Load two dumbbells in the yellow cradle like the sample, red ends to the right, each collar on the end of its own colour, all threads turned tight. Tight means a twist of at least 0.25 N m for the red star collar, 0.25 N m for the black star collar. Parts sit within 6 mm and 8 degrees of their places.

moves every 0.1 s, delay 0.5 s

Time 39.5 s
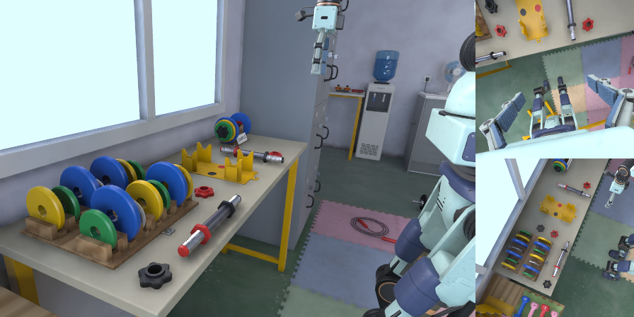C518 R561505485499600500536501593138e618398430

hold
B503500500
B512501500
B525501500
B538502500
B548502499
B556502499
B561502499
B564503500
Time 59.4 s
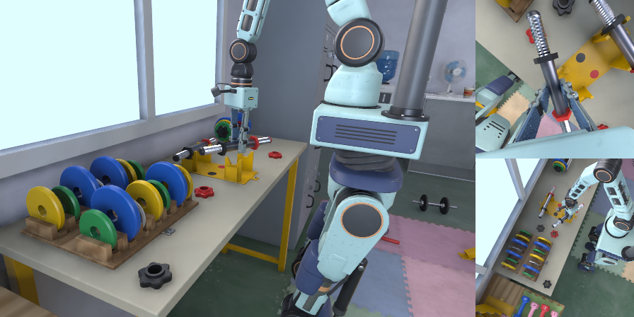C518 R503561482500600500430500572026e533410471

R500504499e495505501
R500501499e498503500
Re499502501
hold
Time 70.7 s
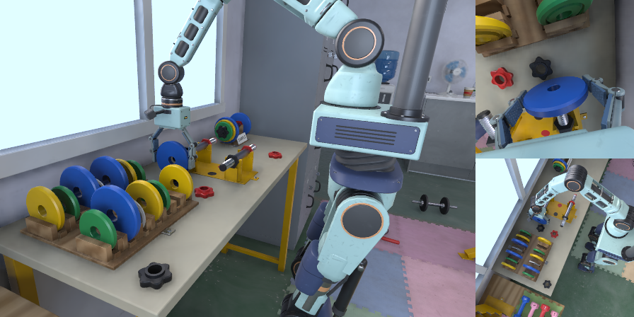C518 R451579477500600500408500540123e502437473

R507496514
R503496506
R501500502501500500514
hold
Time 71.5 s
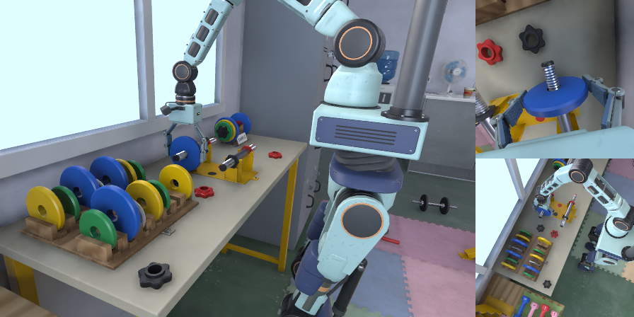C518 R458579493500600500409500540127e507437482

hold
hold
hold
hold
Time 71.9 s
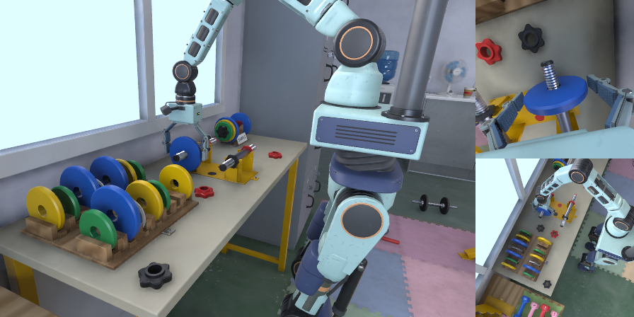C518 R458579493500600500409500540138e507437482

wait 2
R499494499
R499486498
R499474497
R498465494e514477490
R496464482e511477483
R494470468e507480478
R492482457e500487474
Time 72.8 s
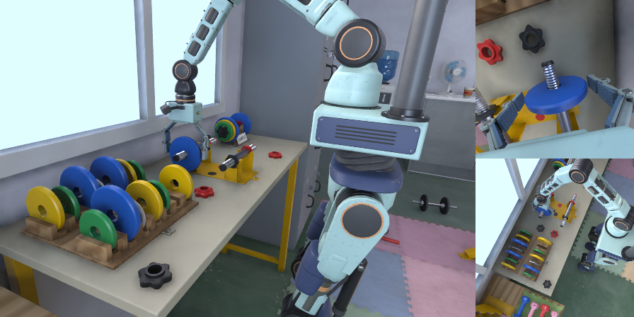C518 R458576492500600500409500541138e508435482

R491492451
R491496448
R491496448
R491496448
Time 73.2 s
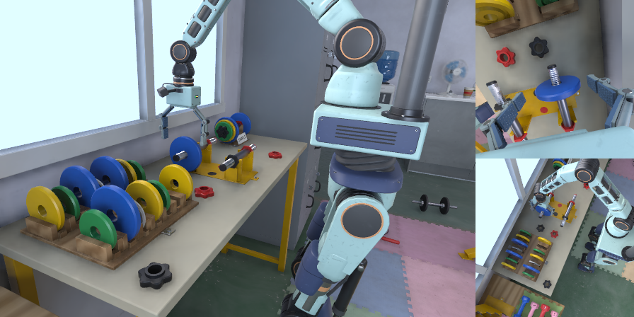C518 R456562485499600500409499540138e513426475

R491496449
R490496448
R490496449
R491496449
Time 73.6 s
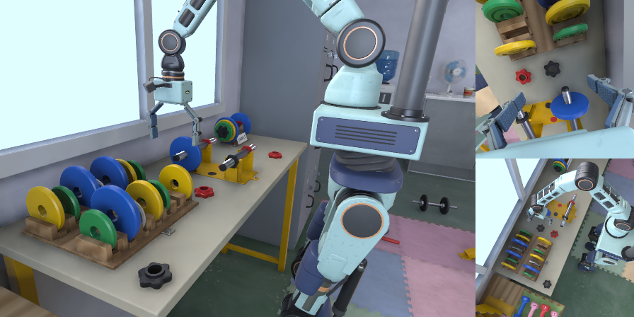C518 R452559462500600500409500541138e511423463

R491496448
R490496447
R490496448
R491496449
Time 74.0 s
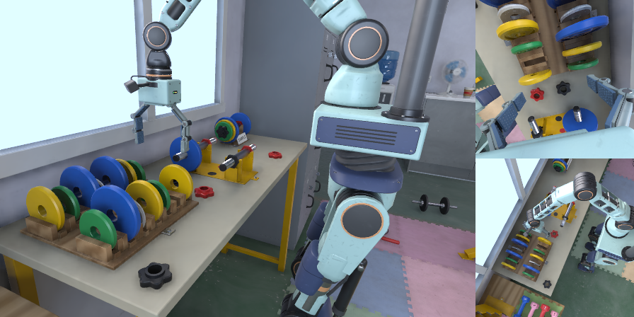C518 R448557440500600500409500541138e508424451

R491496448
R491497448
R491498450
R493506459
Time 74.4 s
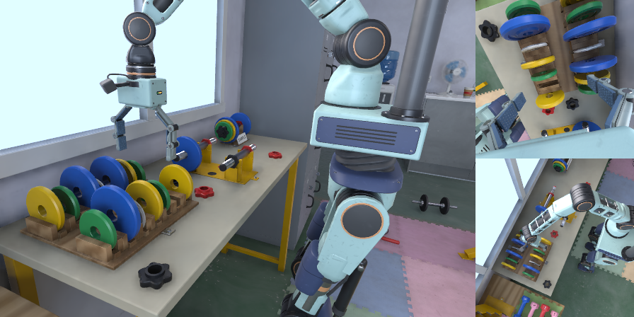C518 R444555417500600500409500541138e505426439

R494515469500500501500
R496516483
R499512495
R500507501
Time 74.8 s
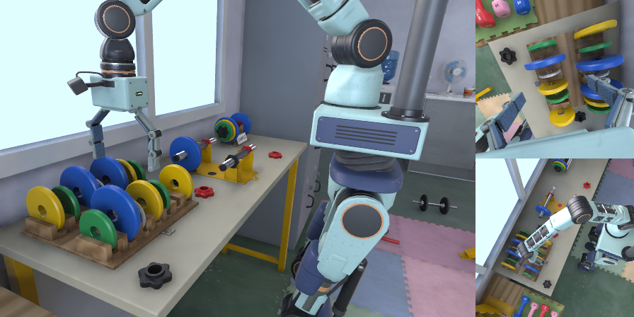C518 R440554395500600500409500541138e502432428

R500505501
hold
hold
hold
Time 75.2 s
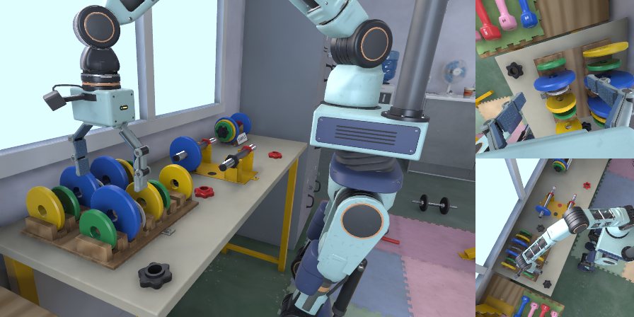C518 R438559386500600501409500541138e499438422

hold
hold
R500504500
R501510500
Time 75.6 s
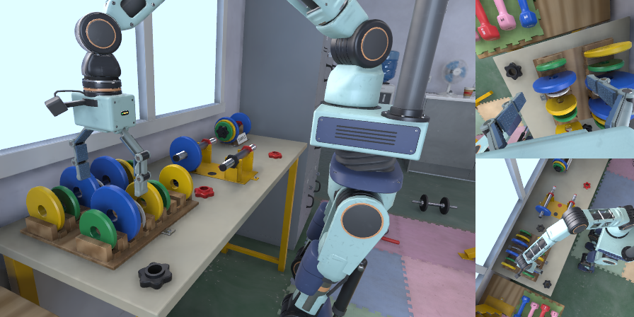C518 R438561386500600500409500541138e499438422

R501521500
R501529500500500499500
R500532500
R500529501
R501522500
R501514500
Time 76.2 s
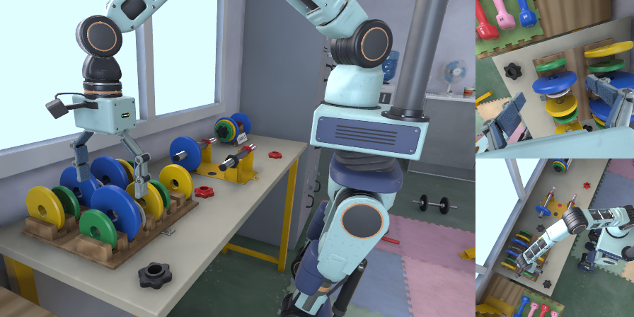C518 R439564386500600500409500541138e498441421

R500506500
hold
hold
R500500500500500500473
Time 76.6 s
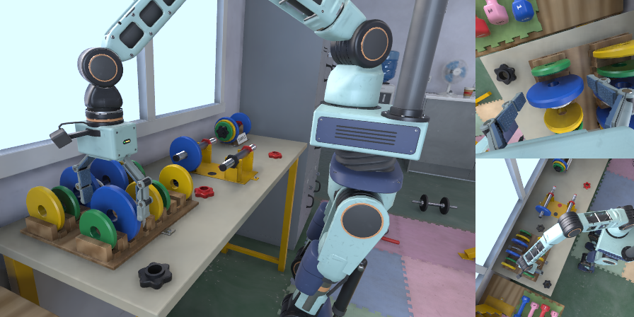C518 R439577387501600500409501541138e494449420

hold
hold
hold
hold
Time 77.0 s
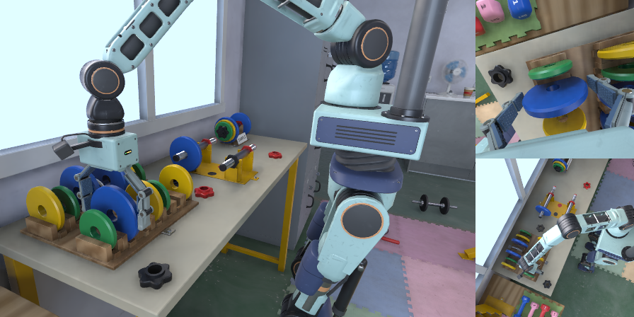C518 R439579387500600500409500541138e493449420

hold
hold
hold
R500498500
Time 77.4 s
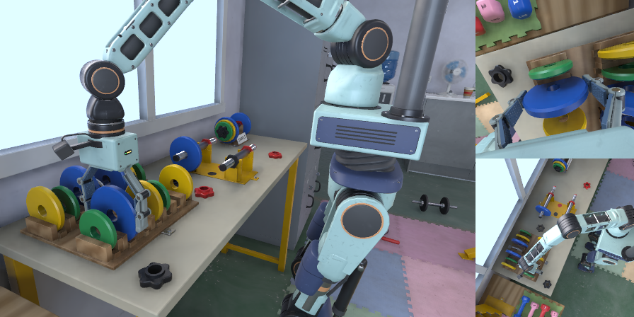C518 R439579387501600500409501541124e493450420

R500494500
R500489500
R499480499
R499466499
R499451501
R501443506
R504444513
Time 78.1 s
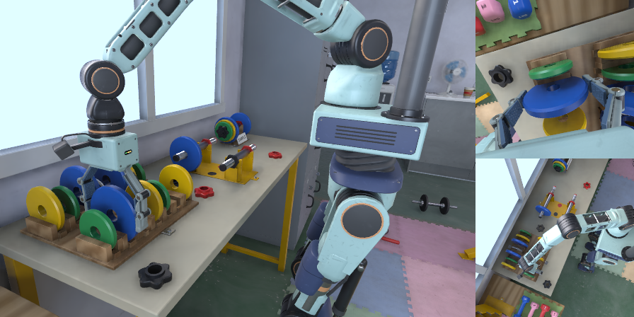C518 R439579387501600500409501541123e494449420

R507453525
R510462537
R512476547
R514487552
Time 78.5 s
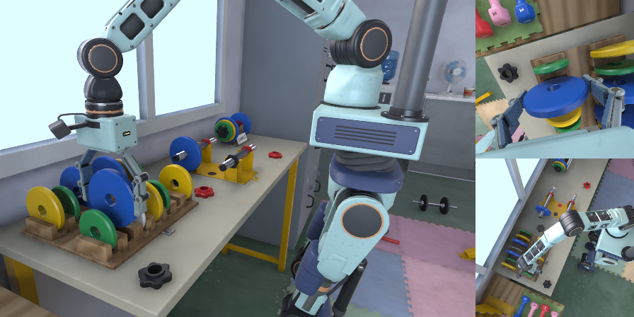C518 R439564387500600500409500541123e499438423

R515495553
R514496552e512486521
R515497552
R515497553
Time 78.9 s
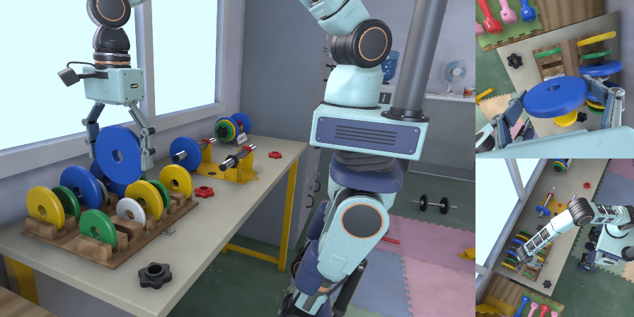C518 R442547399500600500409500540123e507425433

R515497553
R514497552
R515497552
R515497553
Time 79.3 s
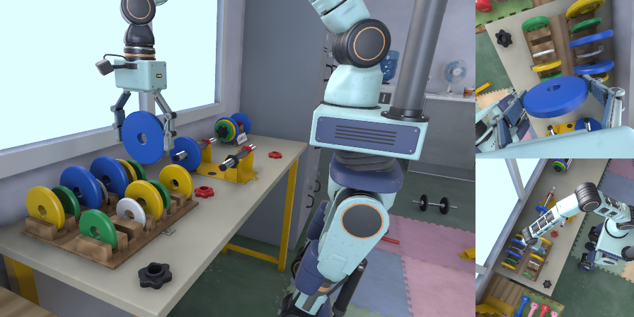C518 R448546422500600500409500540123e512418443

R515497553
R515498553
R514497553
R514497552
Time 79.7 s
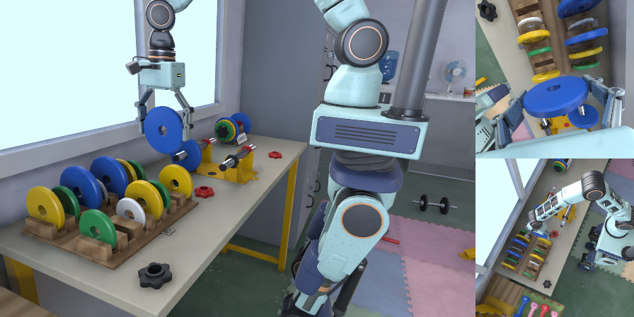C518 R454547445500600500409500540123e517415454

R514497553
R515497552
R515497553
R515497552500500500500
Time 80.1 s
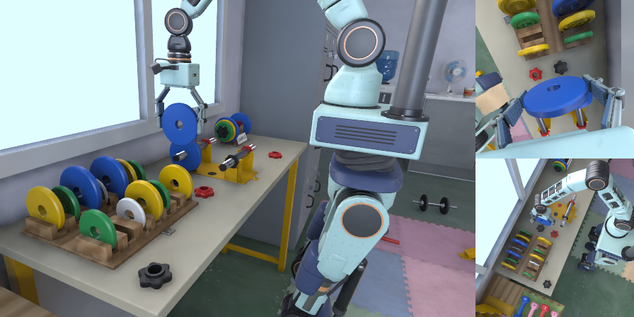C518 R461547468500600500409500540123e522414465

R514498552
R514498552
R514497553
R515497552
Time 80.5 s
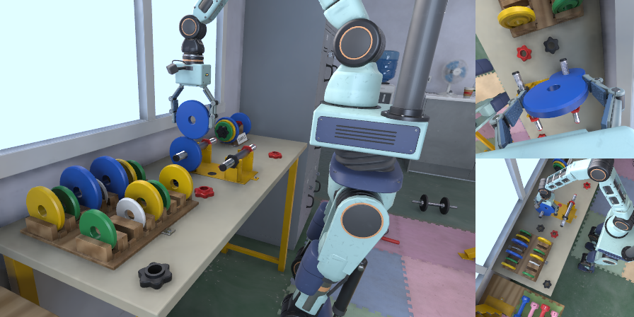C518 R467548491500600500409500540123e526415475

R515498552
R514501552
R513509549
R512519543
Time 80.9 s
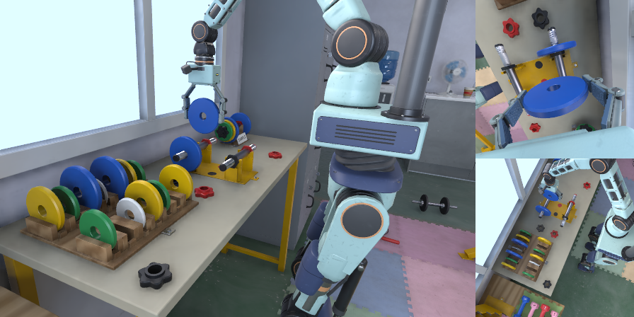C518 R473548514501600499408501540123e530419486

R508533530
R503543516
R499545502
R497539496
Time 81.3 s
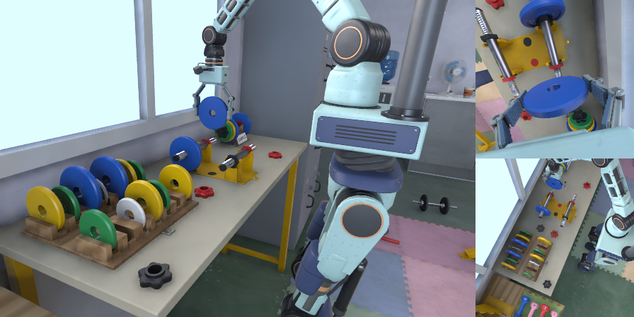C518 R479550537500600499408501540123e533426497

R498525494
R499512496
R499503497
R500500498e496502498
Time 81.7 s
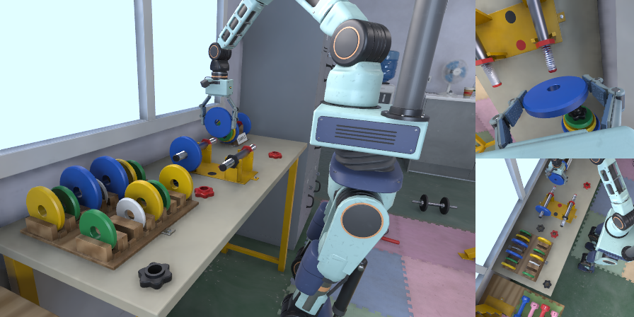C518 R482567549501600499409501540123e529439507

hold
hold
hold
hold
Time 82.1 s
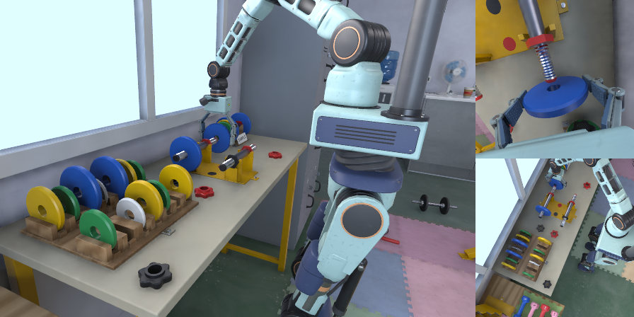C518 R481578547500600500409500540123e526444508

hold
hold
hold
R500495499
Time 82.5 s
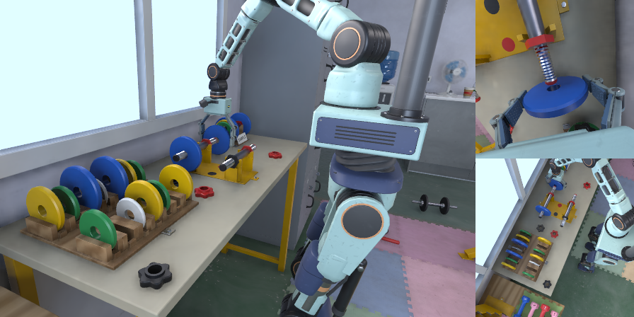C518 R481579547500600500409500540123e525444508

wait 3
R499495496
R498494492
R496494487501500500500
R494495484
R491495480
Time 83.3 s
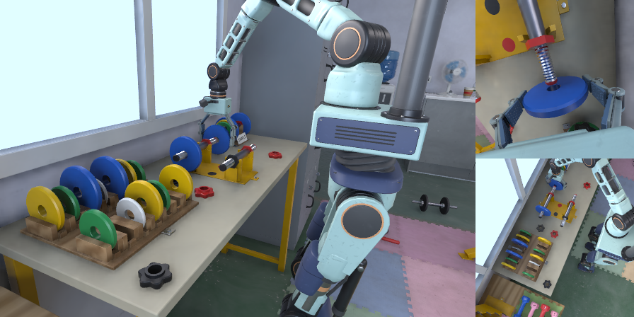C518 R481579547500600500409500540123e525444508

R490495476
R489496474
R490496475
R492495481
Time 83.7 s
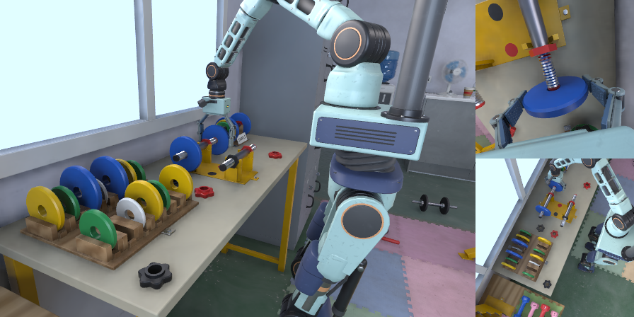C518 R479579542500600501409500541123e524442505

R496496488
R498496495
R500500498500500500514
hold
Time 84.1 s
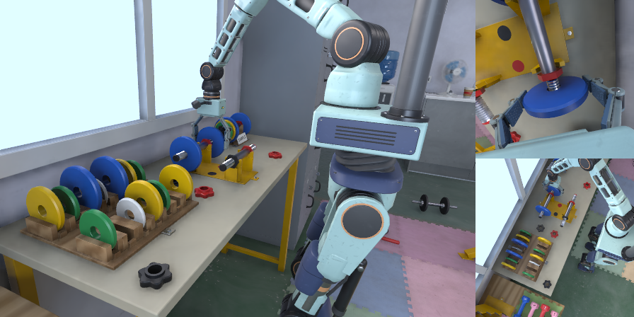C518 R475579531500600501409500541123e519440500

hold
hold
R501501500
hold
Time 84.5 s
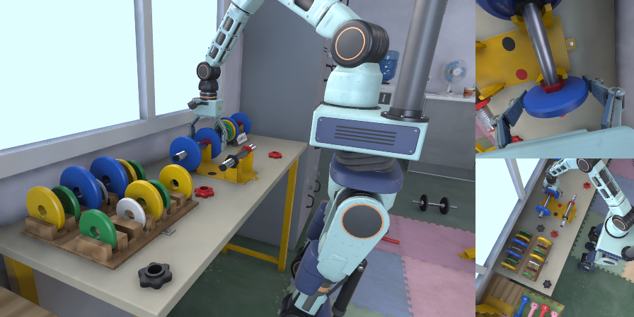C518 R473579528500600501409500541126e518440498

hold
hold
hold
R500501500
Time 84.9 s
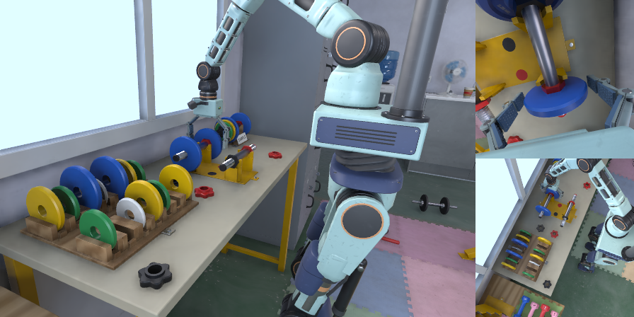C518 R473578528500600501409500541138e518439498

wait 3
R500494501
R500486502
R501473503
R502464501
R499464487
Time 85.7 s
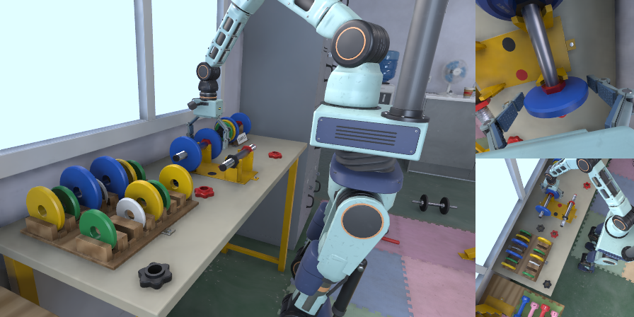C518 R473579528500600501409500541138e518440498

R495471469499500500493
R493482456
R493492450
R492497448
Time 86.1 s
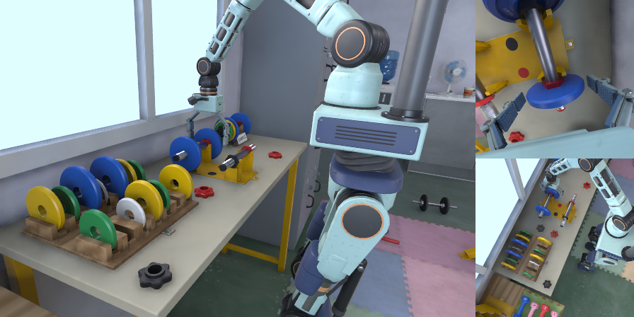C518 R474570529500600501409500541138e522433496

R492497447
R493497447
R493496447
R492496448
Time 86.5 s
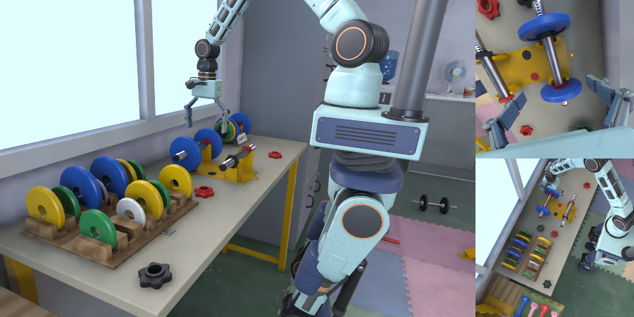C518 R472560515500600501409499541131e523424486

R492497448499500500495
R493497448e493495471
R493497447
R492497446
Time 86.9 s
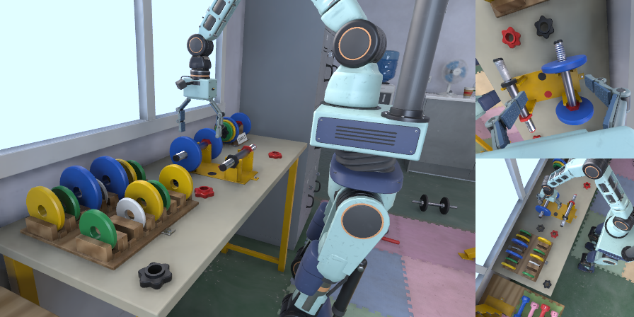C518 R469559492500600501409500541131e520419473

R492497447
R492497448
R492498449
R494507457
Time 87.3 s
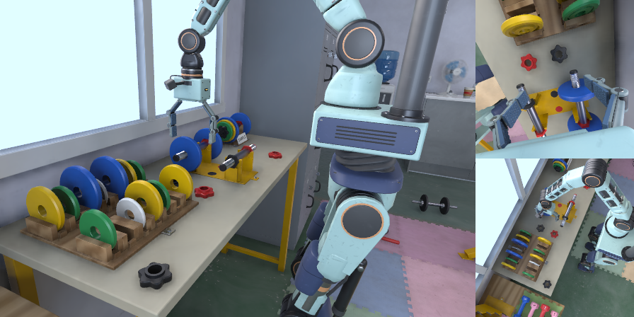C518 R465557469500600500409500541126e517417461

R496515468
R497516483
R499512495
R500508500
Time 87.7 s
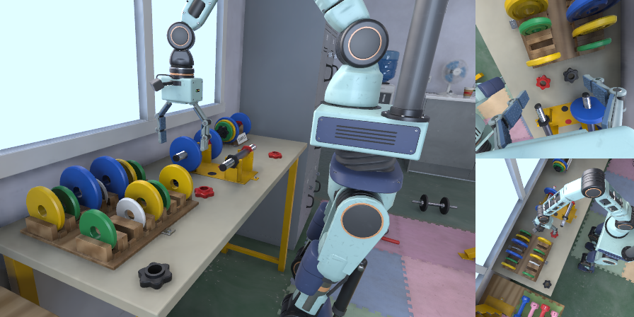C518 R462556446500600500409500541126e515417449

R500505501
R500502500
hold
hold
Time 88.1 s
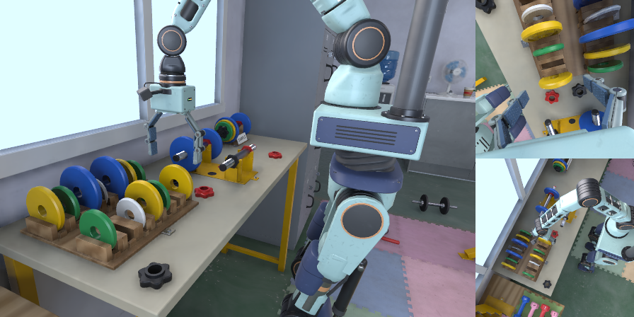C518 R460561434500600500409500541126e510421444

hold
hold
R500504500
R500509500
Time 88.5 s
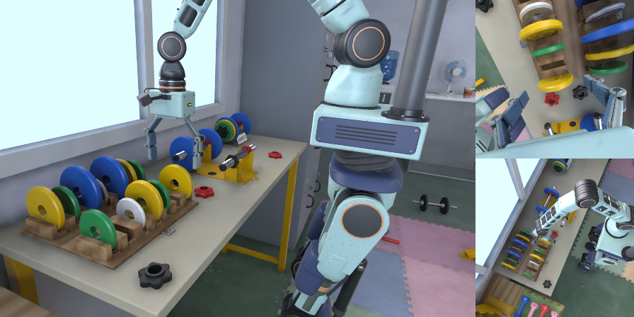C518 R460563434500600500409500541126e509421444

R499518500
R499525500
R500528500
R500526500
R500519500500499501500
R500512500
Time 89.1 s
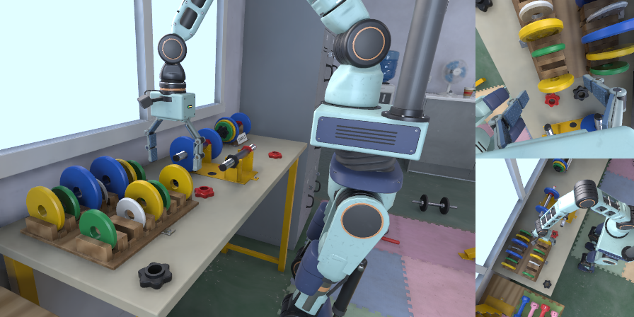C518 R460566434500600500409500541126e507424444

R501505500
hold
R500500500
R500500500500500500465
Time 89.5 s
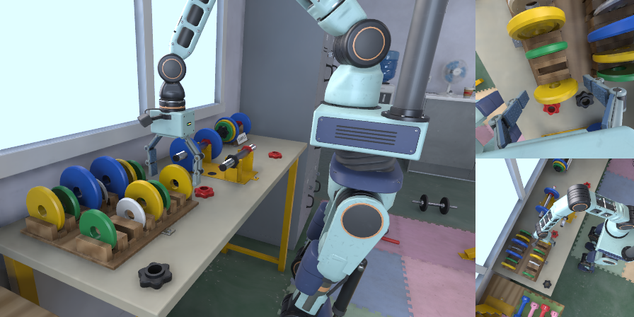C518 R460577434500600500409500541126e501431443

hold
hold
hold
hold
